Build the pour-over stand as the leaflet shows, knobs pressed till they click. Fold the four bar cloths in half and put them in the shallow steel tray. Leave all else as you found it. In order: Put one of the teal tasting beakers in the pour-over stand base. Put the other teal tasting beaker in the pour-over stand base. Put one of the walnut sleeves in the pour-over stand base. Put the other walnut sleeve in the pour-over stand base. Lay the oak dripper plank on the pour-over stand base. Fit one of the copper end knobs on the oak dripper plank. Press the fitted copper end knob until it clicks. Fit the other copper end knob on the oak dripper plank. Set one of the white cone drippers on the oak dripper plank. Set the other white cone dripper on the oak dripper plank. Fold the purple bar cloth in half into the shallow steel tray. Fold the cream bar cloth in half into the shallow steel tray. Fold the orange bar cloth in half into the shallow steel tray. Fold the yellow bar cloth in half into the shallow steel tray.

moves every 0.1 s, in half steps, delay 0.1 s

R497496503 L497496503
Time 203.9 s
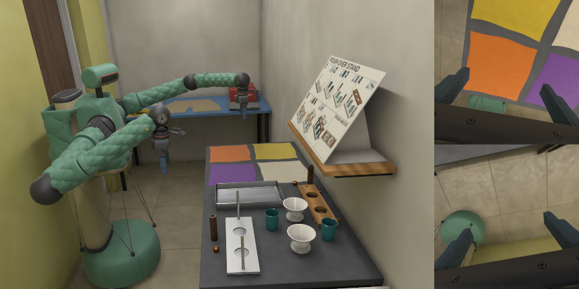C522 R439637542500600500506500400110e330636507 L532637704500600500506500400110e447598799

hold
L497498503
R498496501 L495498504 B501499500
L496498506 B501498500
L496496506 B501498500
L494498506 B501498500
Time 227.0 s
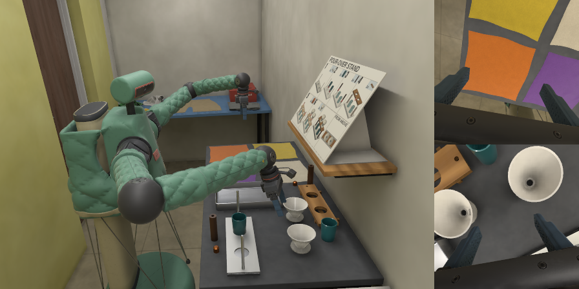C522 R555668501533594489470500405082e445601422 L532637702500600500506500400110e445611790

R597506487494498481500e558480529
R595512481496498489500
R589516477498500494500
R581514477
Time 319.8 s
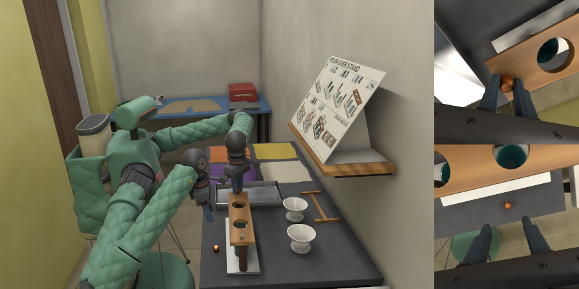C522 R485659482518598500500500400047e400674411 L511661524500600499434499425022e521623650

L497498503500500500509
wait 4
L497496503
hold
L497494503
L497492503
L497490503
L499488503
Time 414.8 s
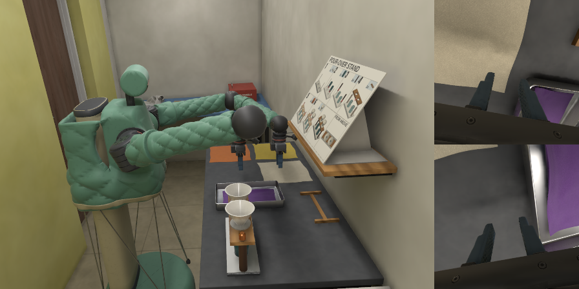C522 R521678610500599489501489401039e519578498 L571678611500599489502489401038e512616729

R562512545508500499500 L559512546506498499500
R562510545508500499503e521530534 L557512546508498499503
R562512545506500499500e522528540 L557512546508500499500
R561512547507500497500e522530540 L557512546506500499500
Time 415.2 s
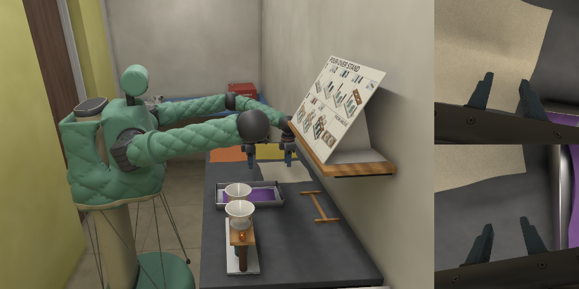C522 R535681620499600494501494400042e523583504 L584681621500600494502494400041e512617729

R561512547507500497500e522536540 L557512546506500499500
R562514545506498499500e522538540 L558512544506500499503
R558524540506498499500e521542542 L556522542506500499500
R551536537506500499503e520548536 L549534536
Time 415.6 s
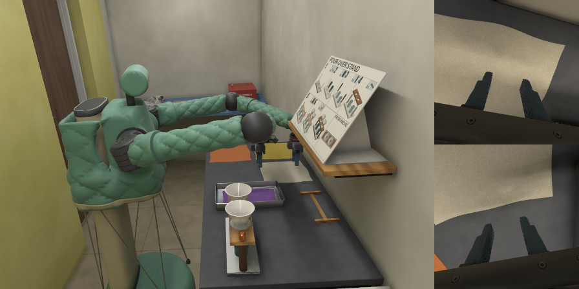C522 R548684629500600498502498400042e526587512 L596684630500600498502498400044e513618727

R536546526e519550534 L534546526504500499500
R522546514e516546527 L522546516
R511536508e511534518 L511536506
R506522503 L506522503
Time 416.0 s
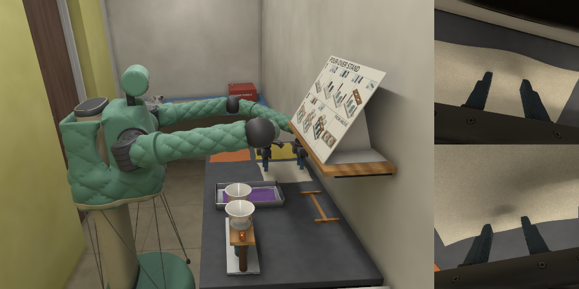C522 R555694634500600499502499400045e529594518 L603694636500600500502500400044e514622725

R500508500
hold
L498496498
hold
hold
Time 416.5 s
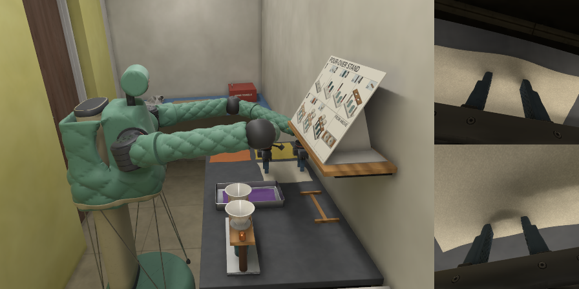C522 R556696635500600500502500400045e530596519 L604696636500600500502500400044e514623725

hold
L498496498
R498496498
hold
L498496498
R498498498
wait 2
R498498500 L498498498
R498502500 L496500497
R498504500 L496504497
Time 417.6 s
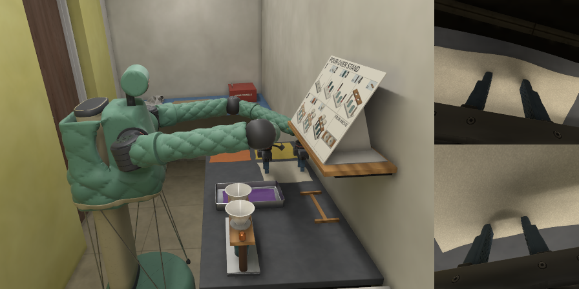C522 R556696634500600500502500400045e530596519 L604696636500600500502500400044e514623725

R498506500 L498506498
R498506500 L498506498
R498506500
L498500500
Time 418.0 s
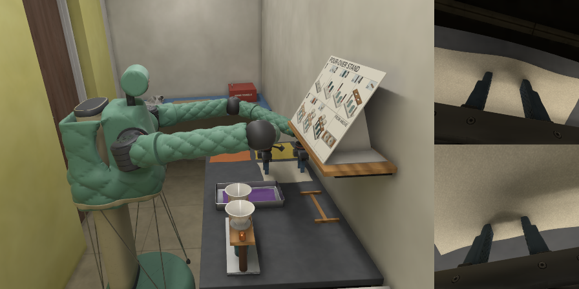C522 R556698635500600500502500400045e530597519 L604698635500600500502500400044e515624724

R498502500500500500497 L498502500
hold
hold
hold
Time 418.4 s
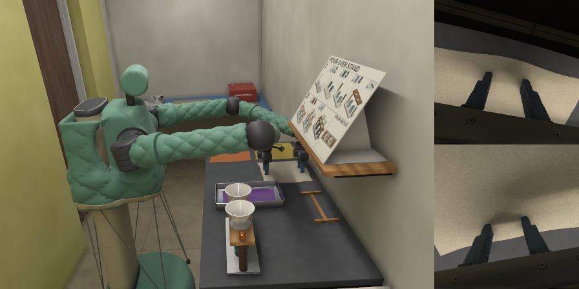C522 R556698635500600500502500400042e530598519 L604698635500600500502500400044e515624724

hold
hold
R498502498500500500497 L498500500500500500494
hold
hold
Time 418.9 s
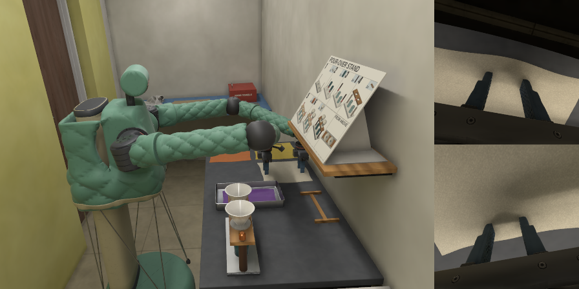C522 R556698635500600500502500400039e530598519 L604698635500600500502500400044e515624724

hold
hold
hold
R498502498500500500495 L498500498500500500496
hold
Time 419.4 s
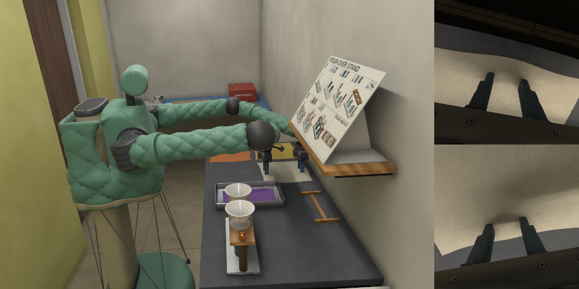C522 R556698635500600500502500400039e530598519 L604698635500600500502500400035e514624724

hold
hold
R498502500500500498494 L498500500500500500495
hold
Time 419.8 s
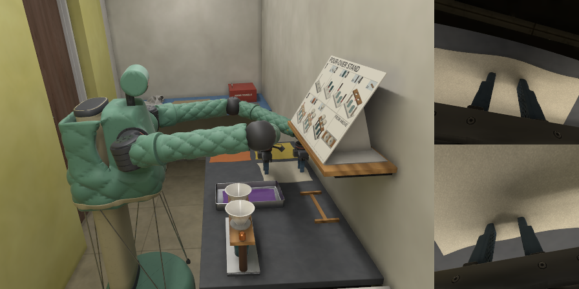C522 R556698635500600500502500400030e530598519 L604698635500600500502500400030e515624724

hold
hold
R498502498500500500496 L498500498500500500495
hold
hold
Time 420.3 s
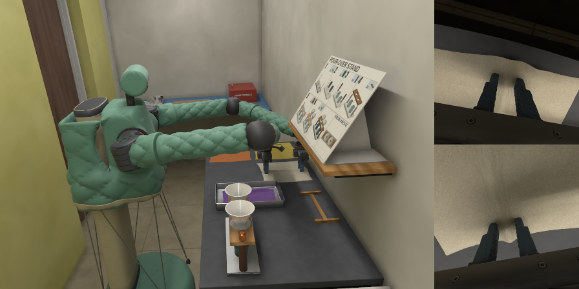C522 R556698635500600500502500400026e530598519 L604698635500600500502500400026e515624724

hold
R498502498500500500494 L498500498500500500495
hold
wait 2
R498502500500500500496 L498502500500500500495
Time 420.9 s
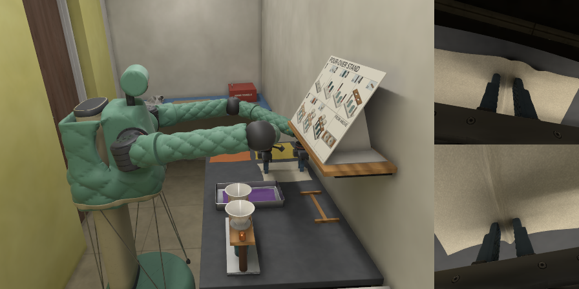C522 R556698635500600500502500400021e530598519 L604698635500600500502500400021e515624724

hold
hold
hold
R498502498500500498494 L498502498500500500496
hold
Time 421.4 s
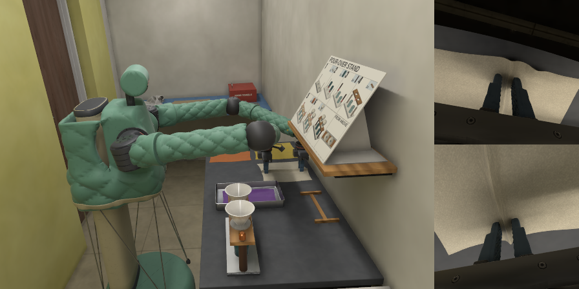C522 R556698635500600500502500400017e530598519 L604698636500600500502500400016e515624724

hold
hold
R496502497500500500494 L496502497500500500494
R496502497500500500494 L496502497500500500494
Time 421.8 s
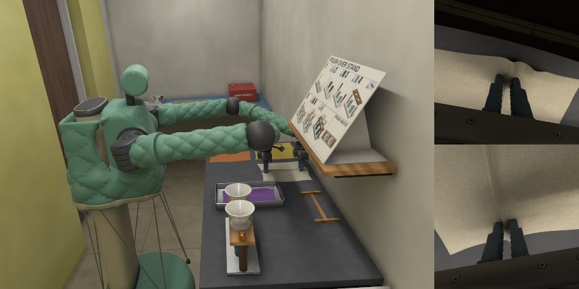C522 R556698635500600500502500400003e530598519 L604698636500600500502500400005e515624724

L496502497500500502495
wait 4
L498502498500500500500
hold
hold
hold
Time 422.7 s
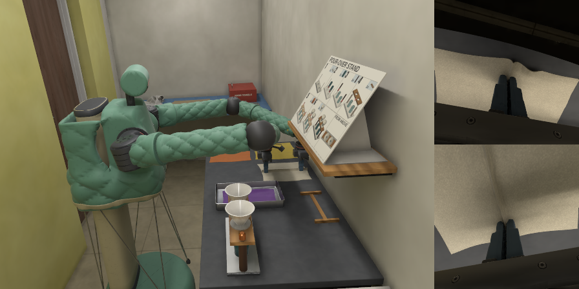C522 R556698635500600500502500400003e530598519 L604698636500600500503500400002e515624724

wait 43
R498494498 L496494497
R498484498 L496484497
R498466498 L498468498
R496450499e497482504 L498450498
R496438499 L496434497
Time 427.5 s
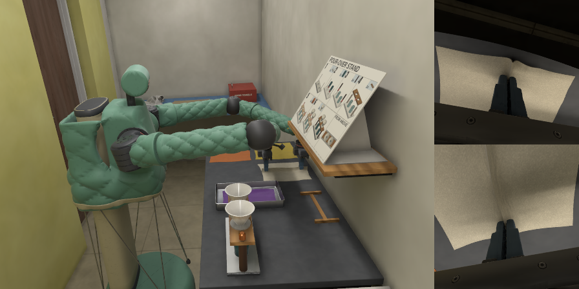C522 R556694635500600500502500400003e530597518 L604694635500600500503500400002e514623724

R496430499 L496428497
R498428498500502500500 L498428500500502500500
R498428498e494476499 L500428500
R498428498e494474501 L498430498
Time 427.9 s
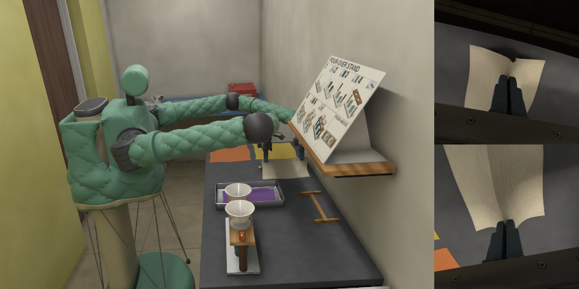C522 R556680635500600500501500400003e528589517 L604680635500600500502500400002e514617725

R494426497e494478501 L494428497
R485430493e493480495 L487430494e504472487
R476436488e491478492 L478436488
R463446480 L463444480
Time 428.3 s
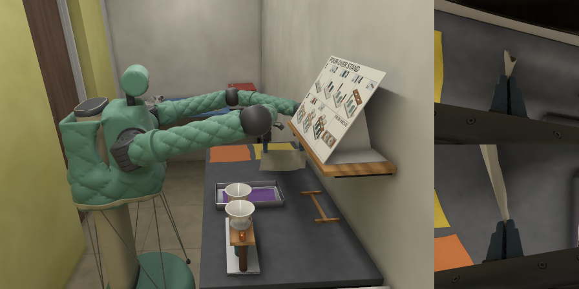C522 R554666634500600500501500400003e525582515 L602666635500600500502500400002e513610726

R450460473498500502500 L450460473498500500500
R442476470 L442474470
R438486469498500500500 L439486467
R437492467498500500500e488492474 L437492465498500502500
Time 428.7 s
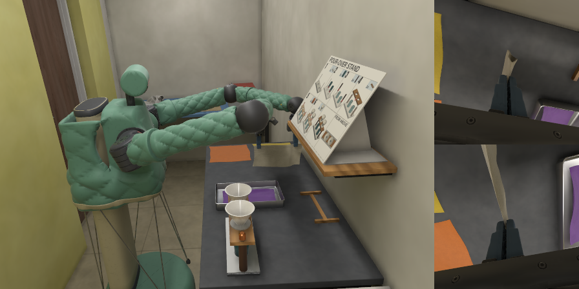C522 R544659629500600499501499400003e522576509 L592659630501600499502499400002e512605728

R435494467498500502500 L437494465
R435494467498500502500 L435494467498500500500
R435494467498500502500 L434494469498500500500
R435494467496500499500e490494476 L436494469e500502500
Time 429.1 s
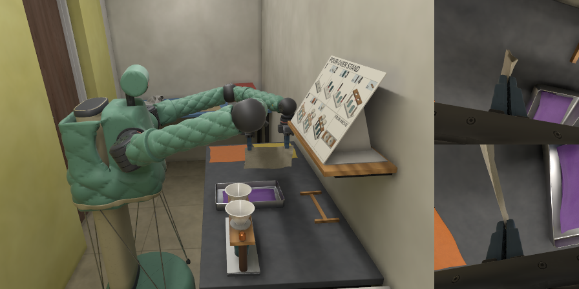C522 R531658622500600498501498400003e519573502 L579658623501600498502498400002e511605730

R435492465e488492476 L437494467498500502500e501500494
R437492465e486494473 L435492463
R437494463498500502500e487498469 L438492461496500501500
R442494458 L442492456
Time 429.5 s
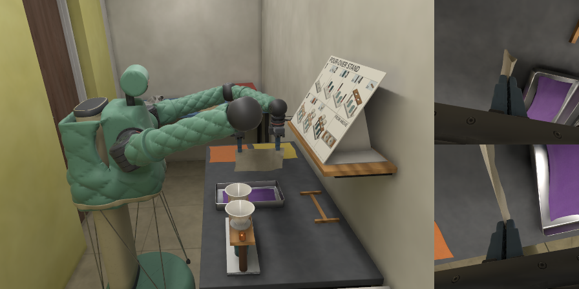C522 R518657615501600496501496400003e515570497 L566657616500600497502497400002e510603731

R451494451496500501500 L451494451
R459496442 L459496442496500499500
R466498436496500501500 L468496436494500499500
R477498433496500501500e473508445 L477496433
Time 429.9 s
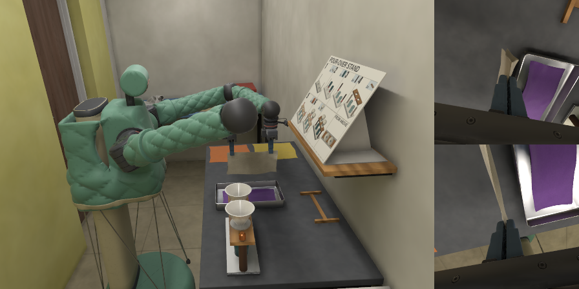C522 R509657604500600494501494400003e510569488 L557657605500600494502494400002e512603727

R485496431494500501500 L485496431496500499500
R489496431494500499500 L489498429494500499500
R489498431494500499500 L489498431494500501500e523510445
R489498429494500499500 L489498429494500501500e521506445
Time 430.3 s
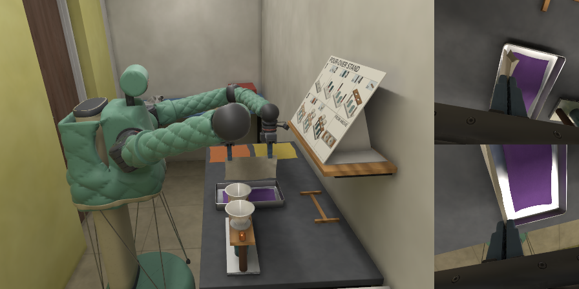C522 R506657590500600490501490400003e503569476 L554657590500600491502491400002e516604718

R489496431494500501500 L489496431494500499500e522510441
R489496433 L489498433494500499500e519512444
R489496433494500499500 L491496434494500499500e520514440
R489498431494500499500 L489498431494500499500e518512440
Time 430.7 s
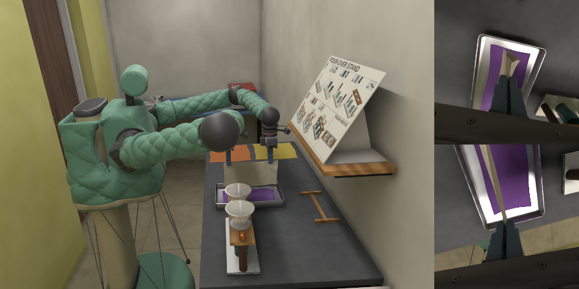C522 R504657575500599488501488401003e494572462 L552657576500599487502487401002e520603706

R491496432494500501500 L489496431494500499500e516510440
R489500431 L491498432494500499500e517516436
R490502436494500499500 L491500434494500499500e514516441
R493512446492500499500 L493512444494500499500e512524451
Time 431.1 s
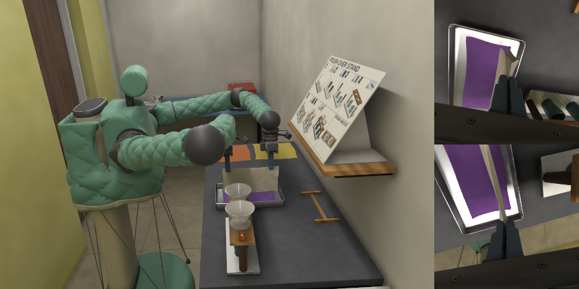C522 R503657560500599484501484401003e484576449 L551657561500599484502484401002e523604695

R494524461492500501500 L494524461492500499500e510534467
R498522475494500501500 L498524477
R498516488496500499500 L500516490494500499500
R497506495 L499506496
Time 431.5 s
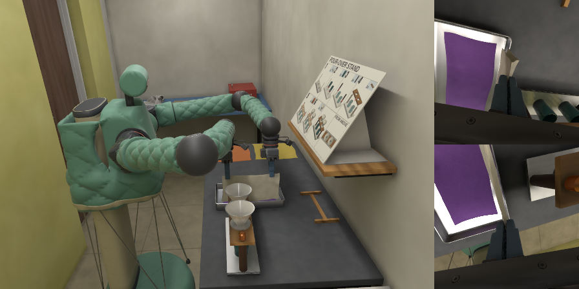C522 R502661552500598480501480402003e479580444 L550662553500598480502480402002e525608688

hold
hold
hold
hold
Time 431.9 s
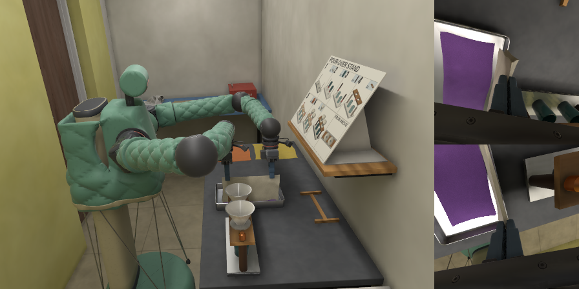C522 R502662551500598479501479402003e478581443 L550662552501598479502479402002e525609688

R499498504
R499498506 L497496504500500500500
R499498508 L497496506
hold
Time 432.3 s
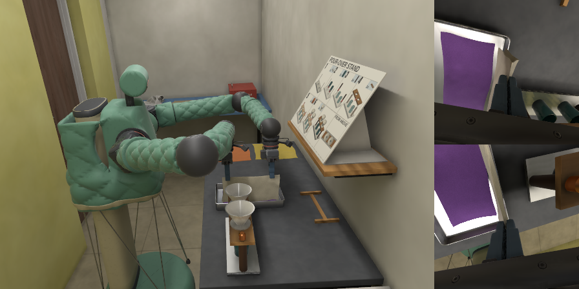C522 R502662552500598479501479402003e479581443 L550662553500598479502479402002e525609688

hold
L498498502
hold
hold
hold
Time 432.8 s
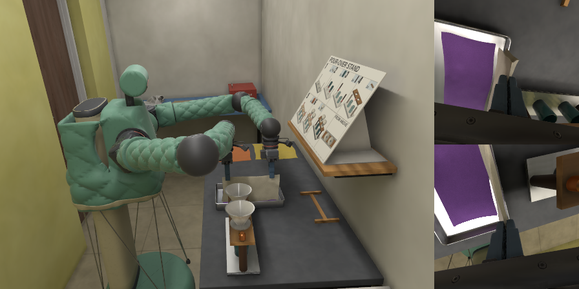C522 R502662552500598479501479402003e479581444 L550662553500598479502479402002e525609688

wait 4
R498500502498500500500 L498500502
R498506502 L500504502498500500500
R499514504496500499500 L500512502496500499500
R499520504494500499500 L500520502494500501500
R498524510494500501500 L499524508494500501500
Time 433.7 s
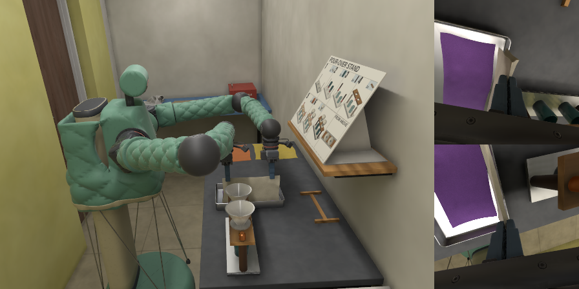C522 R502664552501598478501478402003e481581445 L550664553501598478502478402002e525610689

R497524516494500501500e534500530 L499526518494500499500
R498522524494500499500 L498522524494500499500
R497520528494500499500 L496520526492500499500
R497520528494500499500 L498520526494500499500
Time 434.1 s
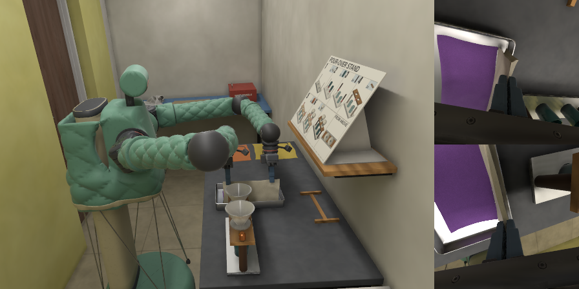C522 R503669555500596474501474404003e487580451 L551670556500597474501474403002e525615694

R498520526494500499500 L498522526494500501500
R498520526494500499500 L498520526494500501500
R498520526494500501500 L497518528494500499500
R495520528494500501500 L495520528494500499500
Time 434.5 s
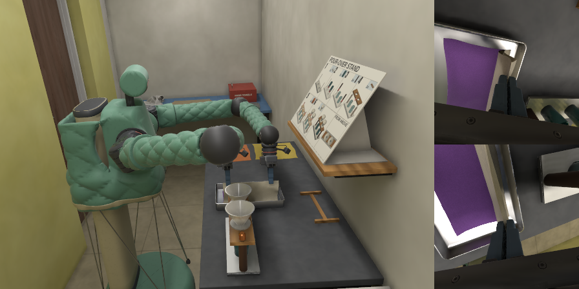C522 R503674560501595470501470405003e495580459 L551674561500595470502470405002e523620701

R495520528 L497520528494500499500
R497520528496500499500 L498520526
R498522526 L498520526496500499500
R498522526498500500500e530508537 L498522526
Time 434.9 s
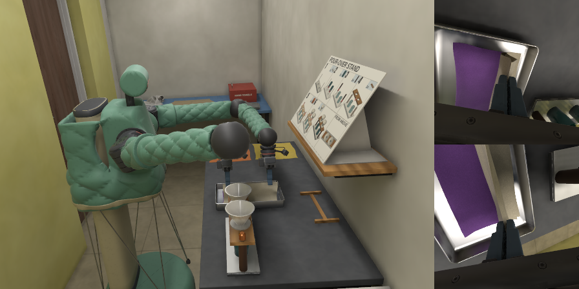C522 R502679566500594466501466406003e503581468 L550679566501594467501467406002e521624707

R497522528498500500500 L498522526498500502500
R497520528 L497520528
R498522526498500500500 L497522528498500500500
R498522526 L498522526
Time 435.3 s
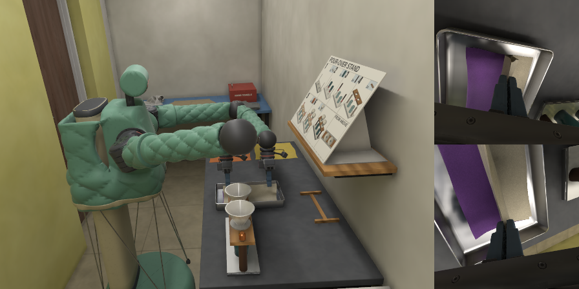C522 R502684571501594465501465406003e509582476 L550684571500594465502465406002e519628713

R497522528498500500500 L498522526498500500500
R497522528 L498520526498500500500e490518521
R498522526498500500500 L498520526496500499500e491514519
R496520524 L498518524e491516517
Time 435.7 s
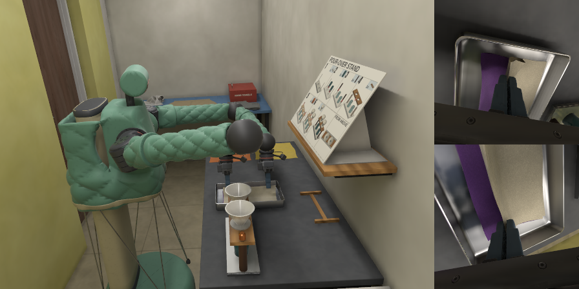C522 R502689576501593464501464407003e514585483 L550689577500593464501464407002e517631718

R496516522 L496516522e491522515
R497510516 L497512516
R498504510 L498506510
hold
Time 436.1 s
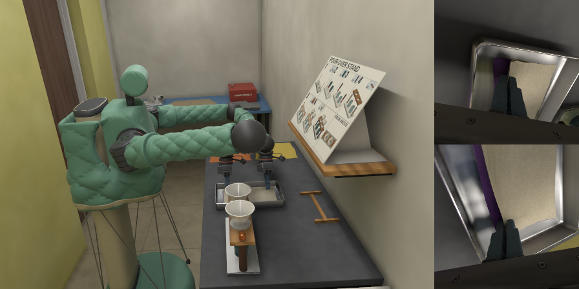C522 R502693580501593463501463407003e518587489 L550693581500593463501463407002e515633722

R498500502 L498498502
hold
hold
R498496502498500500500
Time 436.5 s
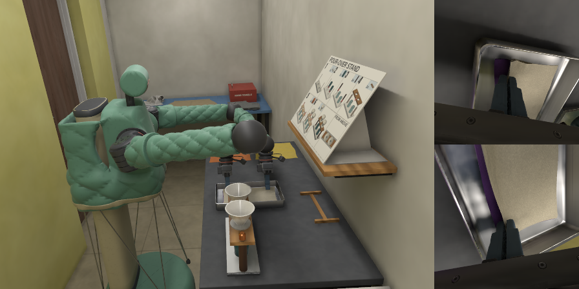C522 R502694581501593463501463407003e518588490 L550694581501593463501463407002e515633722

hold
L498498500
hold
hold
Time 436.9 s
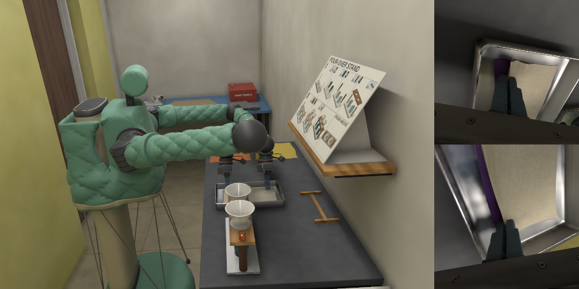C522 R502694581501593462501462407003e518587490 L550694581500593463501463407002e515634722

L498496500
hold
hold
hold
R498498502500500500514 L498498502500500500515
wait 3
